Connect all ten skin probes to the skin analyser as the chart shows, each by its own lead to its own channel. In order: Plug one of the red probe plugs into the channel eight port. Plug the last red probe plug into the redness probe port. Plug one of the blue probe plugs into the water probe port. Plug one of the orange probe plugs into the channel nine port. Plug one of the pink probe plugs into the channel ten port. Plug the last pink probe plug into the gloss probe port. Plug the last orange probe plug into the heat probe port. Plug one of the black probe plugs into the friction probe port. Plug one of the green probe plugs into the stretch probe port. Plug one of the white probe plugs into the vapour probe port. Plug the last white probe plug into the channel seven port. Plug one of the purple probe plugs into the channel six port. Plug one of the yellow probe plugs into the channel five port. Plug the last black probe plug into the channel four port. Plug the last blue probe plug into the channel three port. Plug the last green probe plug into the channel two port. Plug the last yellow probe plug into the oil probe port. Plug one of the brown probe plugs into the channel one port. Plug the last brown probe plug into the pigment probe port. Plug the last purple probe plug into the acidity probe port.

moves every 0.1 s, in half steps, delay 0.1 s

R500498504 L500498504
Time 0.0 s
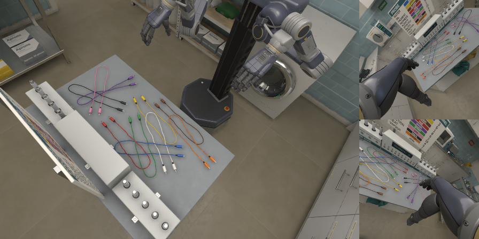C561 R494663443500600500420500441096t515488623i521606624m504606625r487607622l472604602e534680488 L582653382500600500580500559096t515512623i521394624m504394625r487393622l472396602e664650406

Lm500502500
Li498500500m500519499r500511501l500502501
Li496500500m500544485r500542494l502524507
Li495500500m501555462r502563467l506554496
Lm502541456r503551448l507561468
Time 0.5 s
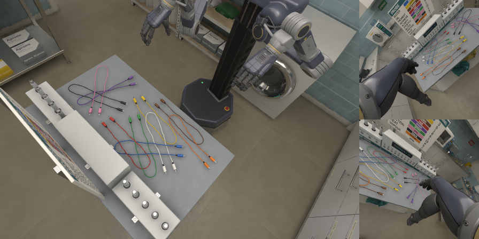C561 R494663443500600500420500441096t515488623i521606624m504606625r487607622l472604602e534680488 L582653382500600500580500559080t515512623i517394624m504439609r488437614l474423609e664650406

Li498500500m502518469l504537454
Lm501504487l502511463
Lm500501494l500500484
Lm500500495r500499495l501500495
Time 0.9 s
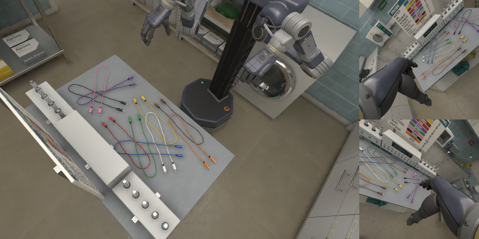C561 R494663443500600500420500441096t515488623i521606624m504606625r487607622l472604602e534680488 L582653382500600500580500559072t515512623i516395624m506456578r490460571l479461563e664650406

Rm500498500 Ll500500498
Ri498500500m500481499r500489501l500498501
Ri496500500m500456485r500458494l502476507
Ri495500500m502445462r502437467l506446496
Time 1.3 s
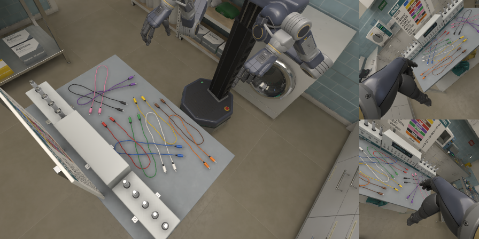C561 R494663443500600500420500441096t515488623i520606624m504594625r487600622l472602603e534680488 L582653382500600500580500559072t515512623i515394624m506456574r490460566l479461560e664650406

Rm502459456r503449447l507439468
Ri498500500m502482469r502477457l505461455
Rl501489465
Rm500499494r500500496l500501484
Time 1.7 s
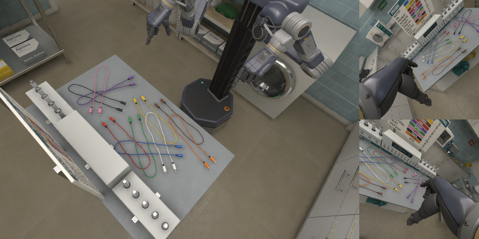C561 R494663443500600500420500441072t515488623i516605624m506544579r490540571l479538566e534680488 L582653382500600500580500559072t515512623i515394624m506456574r490460566l479461560e664650406

Rm500500495r500500498l500501494
Rr500500495l501500497
R496498504498500501500r500500498
R488496508496500502500r500500498
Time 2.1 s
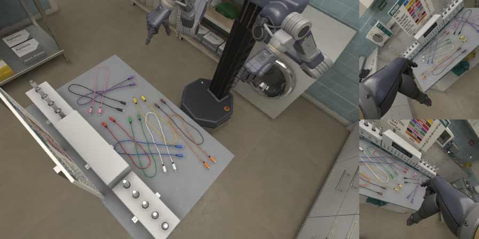C561 R494663443500600500420500441072t515488623i516605624m506544574r490540568l479539560e534680488 L582653382500600500580500559072t515512623i515394624m506456574r490460566l479461560e664650406

R480492513495500503500r500501499e479502511
R471490517494502505500e468502516
R462488522493502508500e465504520
R457484526491500509500e461506524
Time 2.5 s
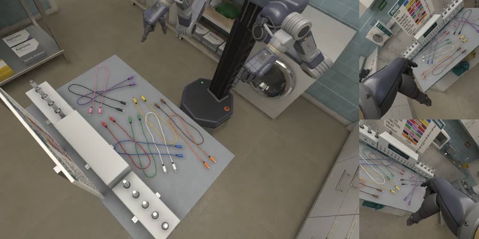C561 R488662445497600496419495441072t515488623i516605624m506544574r490540567l479539560e530680490 L582653382500600500580500559072t515512623i515394624m506456574r490460566l479461560e664650406

R453482531489500510500e455508532
R447482538488500511500e450510539
R445480541488500513500e447510545
R445480546489500514500e444510553
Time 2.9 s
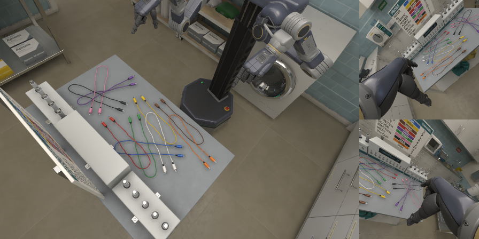C561 R476657452487598488420482442072t515488623i515605624m506544574r490540567l479539560e517682500 L582653382500600500580500559072t515512623i515394624m506456574r490460566l479461560e664650406

R446478552488500515500e443510560
R448480558488498515500e445512568
R450482561490496516500e447512576
R457484565493496517500e450512583
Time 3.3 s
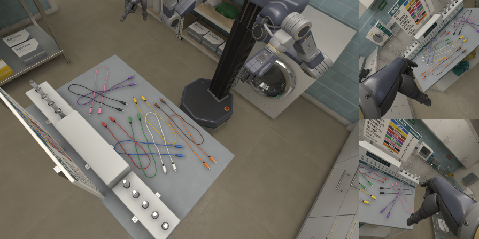C561 R465653462477595480423470443072t515488623i515605624m506544574r490540567l479539560e508684510 L582653382500600500580500559072t515512623i515394624m506456574r490460566l479461560e664650406

R463488568493494517500e454512591
R470492569494494514500e461514596
R477498570496492513500e468512601
R483506569497492513500e476512608
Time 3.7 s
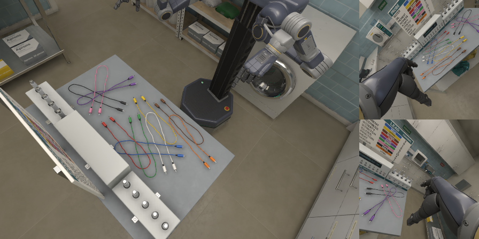C561 R457651476467591475430458442072t515488623i515605624m506544574r490540567l479539560e498686530 L582653382500600500580500559072t515512623i515394624m506456574r490460566l479461560e664650406

R489514571499494507500e486512610
R492524569499496503500e497512609
R494534568499500498500e506514609
R492546569499506494500e515514609
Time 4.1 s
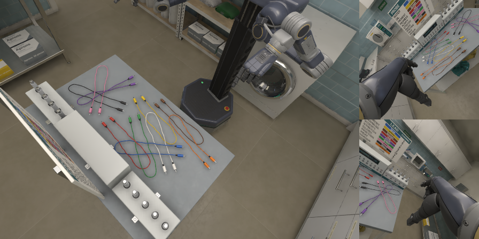C561 R454657492463589474434455440072t515488623i515605624m506544574r490540567l479539560e495690560 L582653383500600500580500559072t515512623i515394624m506456574r490460566l479461560e664650406

R491556572498512487500e525512606
R491566572495518482500e533512600
R493572571494520479500e541512594
R495576570493522477500e546510586
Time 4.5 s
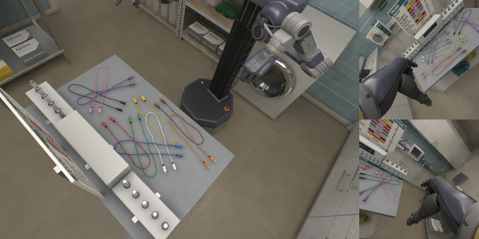C561 R452671507471592475423462450072t515488623i515605624m506544574r490540566l479539560e502693582 L582653383500600500580500559072t515512623i515394624m506456574r490460566l479461560e664650406

R500576570492524475500e551508579
R505574567492524475500e552506572
R509570563490524476500e555508564 L503500501
R514568558488524477500e555508555
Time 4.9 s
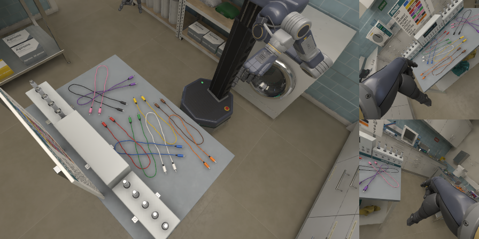C561 R453688522484595473409475467072t515488623i515605624m506544574r490540566l479539560e514695599 L582653383500600500580500559072t515512623i515394624m506456574r490460566l479461560e664650406

R516562554488522477500e553506547
R520556548489520479500e551506539
R521550541488518481500e548504534
R520544535489516483500e543504527
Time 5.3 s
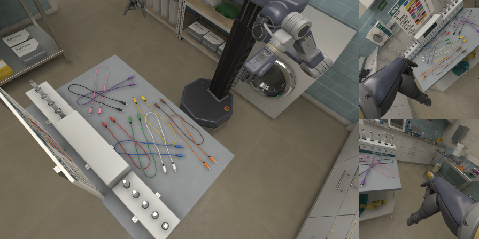C561 R457699531493594467403486482072t515488623i515605624m506544574r490540566l479539560e524697606 L582653383500600500580500559072t515512623i515394624m506456574r490460566l479461560e664650406

R520536530490514485500e538502521
R519530524491514487500e533502517
R516524519492512488500e524500512
R512518514495508491500e518500509
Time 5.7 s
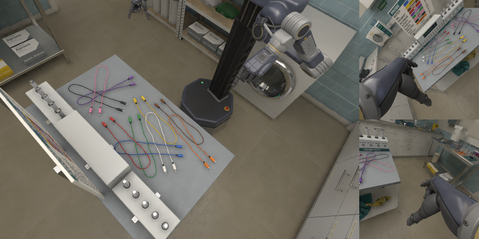C561 R461708537500591459400497495072t515488623i515605624m506544574r490540566l479539560e534698612 L582653383500600500580500559072t515512623i515394624m506456574r490460566l479461560e664650406

R508510512497504495500e512500505
R505504506e506500504
hold
R501498502500500500500
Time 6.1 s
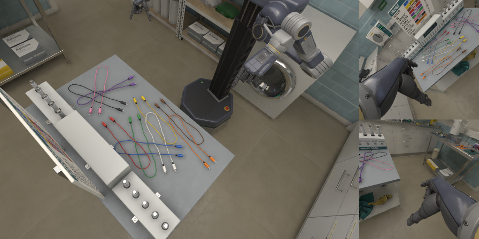C561 R462709538501591458400500497072t515488623i515605624m506544574r490540566l479539560e536698613 L582653383500600500580500559072t515512623i515394624m506456574r490460566l479461560e664650406

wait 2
R503500501
hold
B503500501
B509498503
B518497505
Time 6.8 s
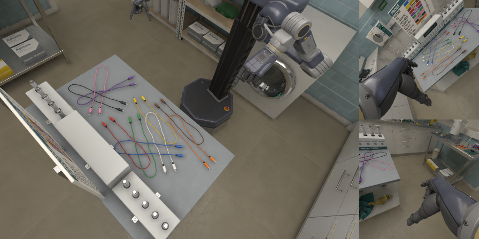C561 R461709537501591458400500497072t515488623i515605624m506544574r490540566l479539560e534698612 L582653382500600500580500560072t515512623i515394624m506456574r490460566l479461560e663650405

B527495507
B535494510
B541493512
L497500499 B547492514
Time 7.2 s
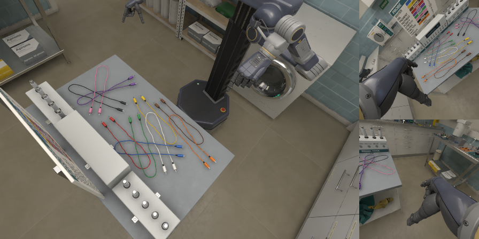C561 R450709528502591458400500494072t515488623i515605624m506544574r490540566l479539560e524698606 L574653376500600500579500562072t515512623i515394624m506456574r490460566l479461560e656650402

B552492515
B556491516
B559491517
B561490518
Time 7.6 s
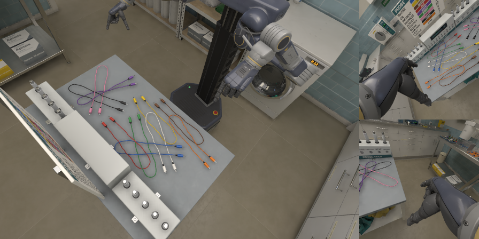C561 R429709509504591458401500490072t515488623i515605624m506544574r490540566l479539560e500698591 L560653363500600500576500565072t515512623i515394624m506456574r490460566l479461560e641650393

B561490517
B560490517
B557491517
B554491516
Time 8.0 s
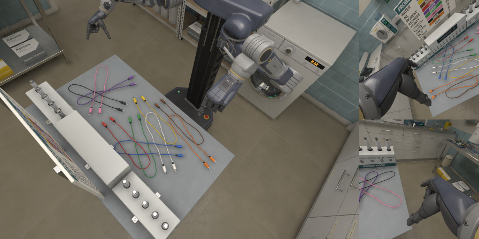C561 R403709484507591459401500484072t515488623i515605624m506544574r490540566l479539560e467698568 L542653346500600500572500570072t515512623i515394624m506456574r490460566l479461560e621650380

B550492514
B544493512
B537494511
B530495509
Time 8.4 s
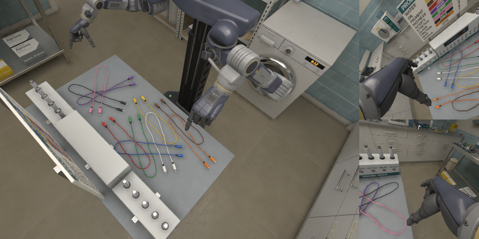C561 R387709466509591459402500480072t515488623i515605624m506544574r490540566l479539560e448698553 L532653334500600500569500572072t515512623i515394624m506456574r490460566l479461560e609650371

B522496507
B514497504
hold
hold
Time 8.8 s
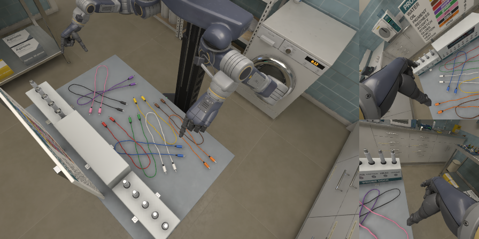C561 R382709460509591459402500478072t515488623i515605624m506544574r490540566l479539560e441698548 L528653330500600500568500573072t515512623i515394624m506456574r490460566l479461560e605650368

hold
hold
hold
hold
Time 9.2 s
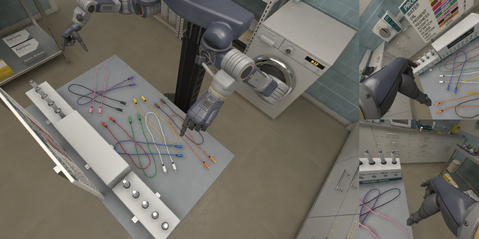C561 R383709461509591459402500478072t515488623i515605624m506544574r490540566l479539560e441698548 L529653330500600500568500573072t515512623i515394624m506456574r490460566l479461560e605650368

hold
hold
hold
R502510504t500508501i500492501 L492508506501500502500t500492502i500508502
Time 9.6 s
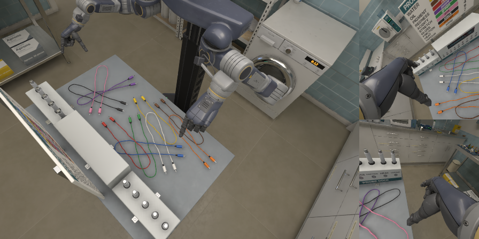C561 R382709460509591459402500478072t515488623i515605624m506544574r490540566l479539560e441698548 L529653330500600500568500573072t515512623i515394624m506456574r490460566l479461560e605650368

R503522505t500512501i500489501 L476520510t500488501i500511501
R504530507t500512501i500487501 L454538516504502504500t500489501i500512501
R505530509500502500500t500510497i499487491 L436552524505502506500t500490498i500512494
R502518508t500511492i500486486 L429558527506502508500t500491493i500513487e476528479
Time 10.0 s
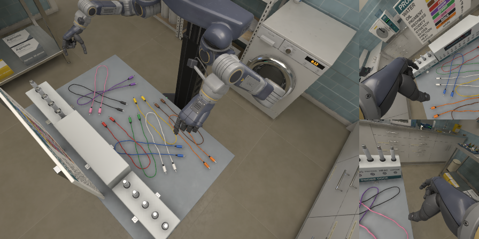C561 R383715462509591459402500479050t515502624i515589624m506544574r490540566l479539560e445702548 L519661333497600503569500573051t515499624i515410624m506456574r490460566l479461560e602654365

Rt501513483i501488483 L429558527506502508500t500488486i501512483e471524479
Rt501510485i502490490 L429558527506502508500t501489484i501510488e469526478
Rt500511490i501490496e497502499 L429560527506502508500t501488489i501510495e464530478
Rt500511497i500495500 L424562527506502508500t501488494i501510499e461532477
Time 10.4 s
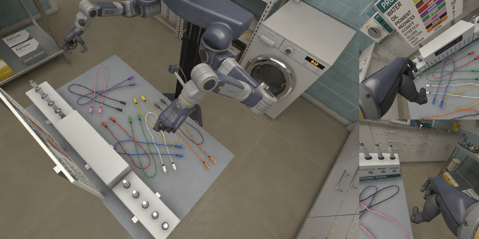C561 R383716462509591459402500479027t516516607i517573608m506544574r490540566l479539560e446703548 L503674339492599508570500572028t516484608i517426608m506456574r490460566l479461560e595660360

Ri500495500 L422564528506502508500t501490498i501505500e457534477
Rt500502500i500497500 L425562529506502508500t500497499i500503500e456534480
L427560528506502508500e452532481
Rt500499500 L429558527506502508500t500501500e452534484
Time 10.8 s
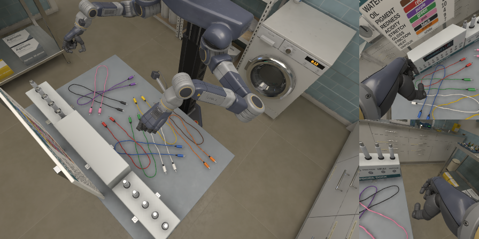C561 R383716462509591459402500479018t516524607i517569608m506544574r490540566l479539560e446702548 L488686345487598513571500571017t517476606i517431608m506456574r490460566l479461560e587666356

Rt501502500 L430558526506502508500t500498500e451536487
Rt501502499i501496499r500500499l500500499 L429558525506502508500t500498500i501504499r500500499l500500499e450536490
Rt500503499i500499500 L429560525506502508500t500498500i500501500l501500500e449534492
Rt500504499i500496499 L427562528506502508500t500497499i500503499l500500499
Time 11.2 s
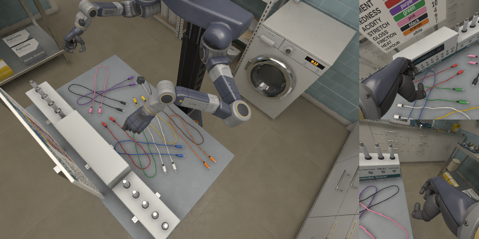C561 R383716462509591459402500479015t517525606i518566607m506543574r490540566l479539559e446702548 L469701351482596519572500569014t517475606i518434608m506456574r490460566l479461559e574675353

Rt500501500i500501500 L423564530506502508500t501499500i500498500l500500501
L424562527506500508500
L428560525506500508500r500500501
L430560526506502508500e445532507
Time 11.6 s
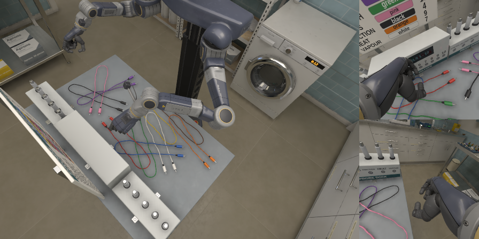C561 R383716462509591459402500479014t517527606i518567607m506543574r490540566l479539559e446702548 L454714356478594524573500568014t518473606i518432608m506456574r490460566l479461560e564682353

L430558526506502508500
L431556524506500508500
L437554521505500506500
L454540515504500504500
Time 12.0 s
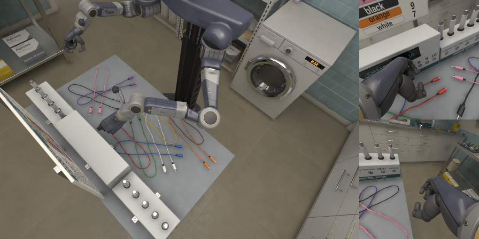C561 R383716462509591459402500479014t517526606i518567607m506543574r490540566l479539559e446703548 L438727362474592530574500567014t518473606i518432608m506456574r490460566l478461560e551689355

L475522508502500504500
L492506502
L500500500501500502500
Li499500500
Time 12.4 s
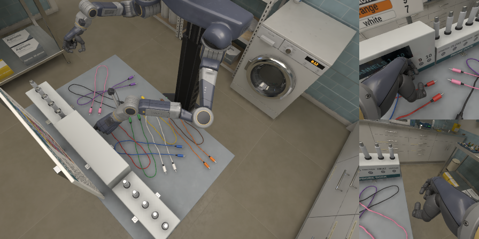C561 R383716462509591459402500479014t517526606i518567607m506543574r490540566l479539559e446703548 L433731364472591531574500567014t518473606i518433608m506456574r490460566l478461560e546693358

hold
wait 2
R504498500 Li499499500
R504496500
hold
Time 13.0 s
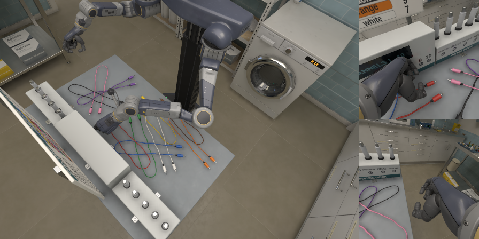C561 R383716462509591459402500479014t517526606i518567607m506543574r490540566l479539559e446703548 L433731364472591531574500567014t518473606i517433608m506456574r490460566l478461560e546693358

Li499498500
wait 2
L496508502502498499500t500499500i500500501
L492520506503498496500e484500504
L484538513508498494500e472502507
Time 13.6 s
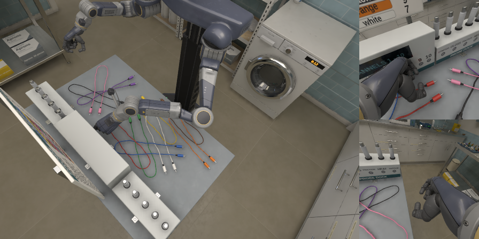C561 R383715462509591459402500479014t517526606i518567607m506543574r490540566l479539559e446702548 L432732365472591531574499567013t518473606i517433608m506456574r490460566l478461560e544693358

L480550517509496491500e465508511
L480554517507496492500i500499499e467514515
L484552513507498492500e471514514
L492542506e483510511
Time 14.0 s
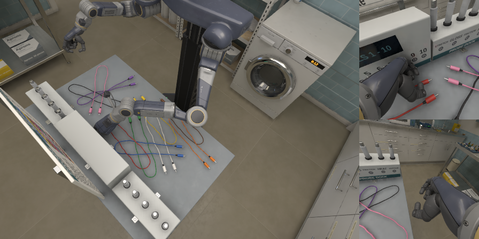C561 R383716462509591459402500479014t517526606i518567607m506543574r490540566l479539559e446702548 L429741368476590535572493569012t518473606i517435608m506456574r490460566l478461560e539695360

L497532499i499497500
L499522498
L500514496i499496501
L500512496
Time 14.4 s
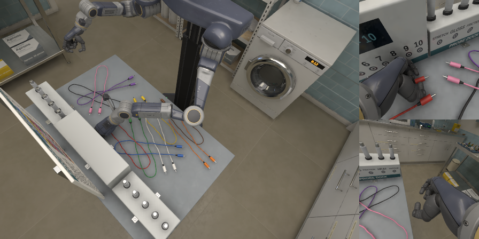C561 R383715462509591459402500479014t517526606i518567607m506543574r490540566l479539559e446702548 L427748370477590536572491569011t518472606i518436606m506456574r490460566l478461560e537697362

Li499495502
Li499494502
Li499493503
L503510496
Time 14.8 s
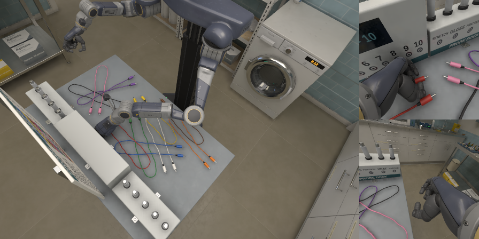C561 R383715462509591459402500479014t517526606i518567607m506543574r490540566l479539559e446702548 L427748369476590535572492569011t518472606i518436606m506456574r490460566l478461560e537697362

L502506499502500499500i498492503
L503502501500500500500i498491503
Li498491504
L502502499i498491504
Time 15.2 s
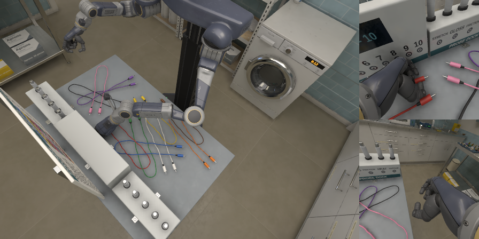C561 R383716462509591459402500479014t517526606i518567607m506543574r490540566l479539559e446702548 L427748370475590535572493569012t518472606i518435606m506456574r490460566l478461560e538698362

hold
hold
R502500499
Lt500496500i500500502
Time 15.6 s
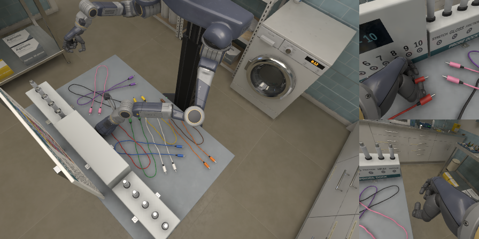C561 R383715462509591459402500479014t517526606i518567607m506543574r490540566l479539559e446702548 L427748370475590535572493569012t518472606i517433608m506456574r490460566l478461560e538698362

Lt500495500i500504501
Li501505500
Li501506500
Li501505500
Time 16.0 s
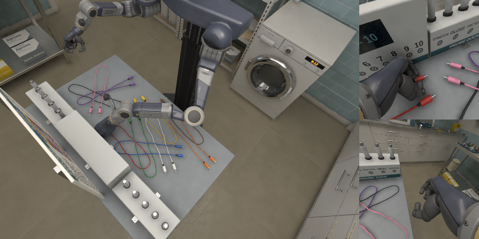C561 R383716462509591459402500479014t517526606i518567607m506543574r490540566l479539559e446702548 L427748369475590535572493569005t518468606i518439608m506456574r490460566l478461560e538698362

Lt500499500i500505500
L504502504i500502500
Lt500498498i500503498m500500499r500500499l500500499
Lt501493496i501507496m500500497r500500497l501500497
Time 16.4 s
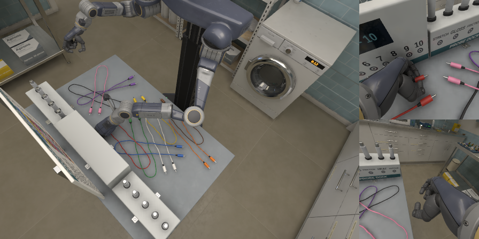C561 R383716462509591459402500479014t517526606i518567607m506543574r490540566l479539559e446703548 L427748369476590535572492569003t518467606i519442607m506456574r490460566l478461560e538698362

Lt501489494i502510494
Lt501494497i501506497m500500497r500500497l501499497
L503494501t500496499i501504499m500500497r500500497l501500497
L503484501t500495498i501506498m500500497
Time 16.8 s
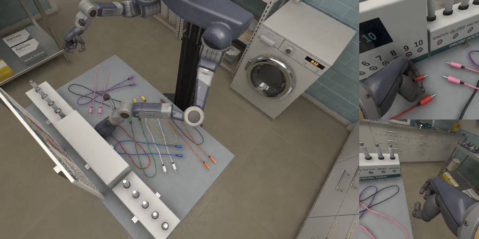C561 R383716462509591459402500479014t517526606i518567607m506543574r490540566l479539559e446703548 L427748370476590536572492569001t518466605i519442607m506456570r490460562l479460556e538698362

L503470501500494500500t500496499i501505499m500500497r500500497l500500498
L504462498502486499500m500500497r500500497l500500498
L505458497502476499500m500500497l500500498e495486494
L508458498502470499500i501505497m500500497r500499497l500499498e490484494
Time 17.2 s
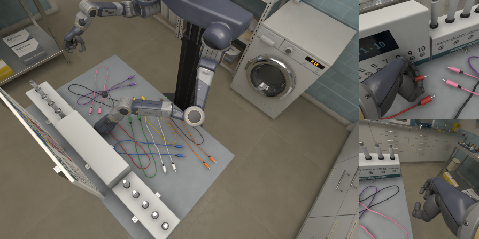C561 R383716462509591459402500479014t517526606i518567607m506543574r490540566l479539559e446703548 L427741369473590534564491576002t517466606i519442608m506456566r491460559l479461554e537695361

L510458497504466498500
L509458495504464498500t501495497i501506496m500499498r499499498l500499499
L507460496503464496500r499499499l500499499
L507464496504464498500t501494497i501507497
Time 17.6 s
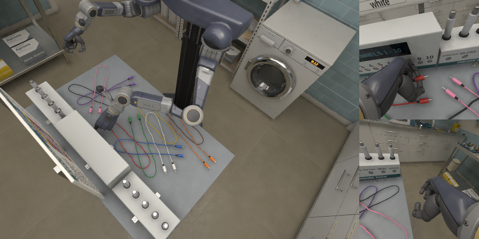C561 R383716462509591459402500479014t517526606i518567607m506543574r490540566l479539559e446703548 L429733368467590528545489589002t518466606i519443607m506456563r490459557l479459552e536694361

L508476498504462498500t501493496i501508496r500498499l500499499
L510488497504462498500t501494497i501507496e474492506
L507494496504464498500t501495498i501505497
L507498496504464498500t501496498
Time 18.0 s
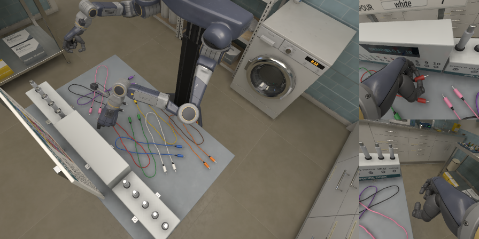C561 R383716462509591459402500479014t517526606i518567607m506543574r490540566l479539559e446702548 L430728367461590521518485597002t518466606i519443607m506455563r490457556l478458551e530692362

L508500498504464500500
L508500498504466500500i500505497
L509500495504466500500
L509498495504464500500e474496511
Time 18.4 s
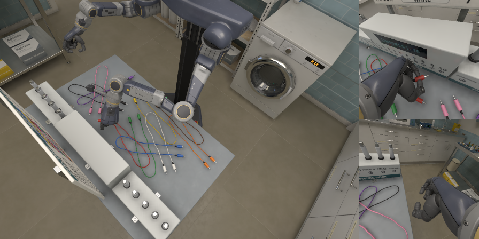C561 R383716462509591459402500479014t517526606i518567607m506543574r490540566l479539559e446702548 L431728366456589512488481598002t518466606i518442607m506455563r490457556l478458551e524693365

L507500496503462501500e472494512
L508498498503462501500
L507498496503462501500
L507500496503464501500
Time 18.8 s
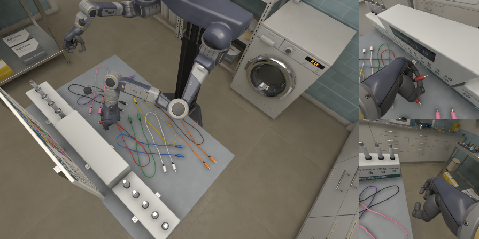C561 R383716462509591459402500479014t517526606i518567607m506543574r490540566l479539559e446703548 L432728365454589502464479591002t518466606i518442607m506455563r490457556l478458551e520692367

L508502498504464503500
L508506498504464503500
L507512496504466503500e477498516
L504518496503468501500
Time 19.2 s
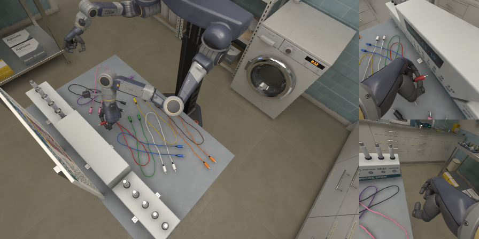C561 R383716462509591459402500479014t517526606i518567607m506543574r490540566l479539559e446703548 L433730363453588490439476575002t518466606i518442607m506455563r490457556l478458551e514693372

L500524496501476502500
L494530496501484502500
L495526498
L497516499500498500500
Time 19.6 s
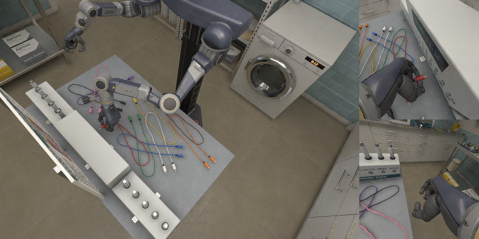C561 R383716462509591459402500479014t517526606i518567607m506543574r490540566l479539559e446703548 L432735362454588485430475566002t518466606i518442607m506455563r490457556l478458551e511694375

L499506498
hold
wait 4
L504496500
hold
